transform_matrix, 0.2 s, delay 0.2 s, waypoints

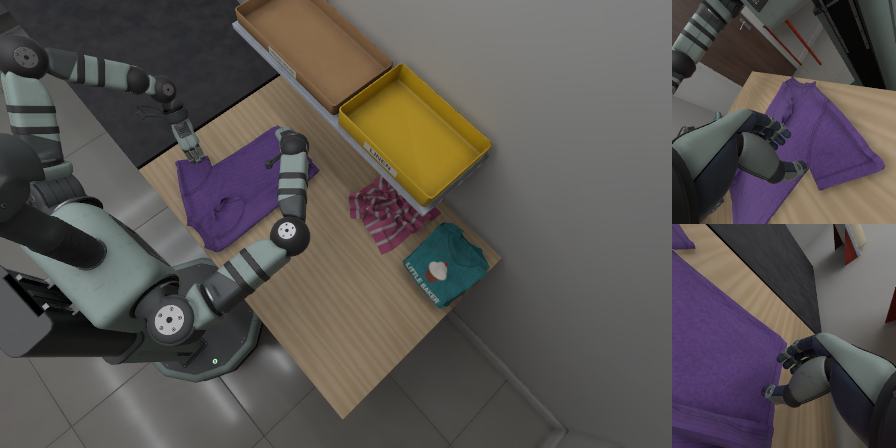R 606 5 889, 4 1 -100, 45 89 3, 35, tips 12 16 104, 18 63 105, 3 64 105, -11 64 102. L 394 183 916, -1 -3 -100, 34 94 -3, 36, tips 12 -15 104, 18 -64 105, 3 -63 105, -11 -64 102. Base. Camera 211 -476 1963, 28 17 -95, 66 -75 6
right matrix: -0.894 0.447 0.036 0.606 0.448 0.894 0.011 0.005 -0.027 0.026 -0.999 0.889; gripper: 0.035; thumb: 0.012 0.016 0.104; index: 0.018 0.063 0.105; middle: 0.003 0.064 0.105; ring: -0.011 0.064 0.102
left matrix: -0.939 0.344 -0.012 0.394 0.344 0.938 -0.032 0.183 0.000 -0.034 -0.999 0.916; gripper: 0.036; thumb: 0.012 -0.015 0.104; index: 0.018 -0.064 0.105; middle: 0.003 -0.063 0.105; ring: -0.011 -0.064 0.102
base: 0.000 0.000 0.000

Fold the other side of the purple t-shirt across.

right matrix: -0.897 0.441 0.039 0.607 0.441 0.897 0.013 0.005 -0.029 0.028 -0.999 0.889; gripper: 0.036; thumb: 0.012 0.015 0.104; middle: 0.003 0.063 0.105
left matrix: -0.939 0.344 -0.013 0.394 0.344 0.938 -0.032 0.184 0.001 -0.035 -0.999 0.916; index: 0.018 -0.063 0.105
base: 0.005 -0.045 0.165
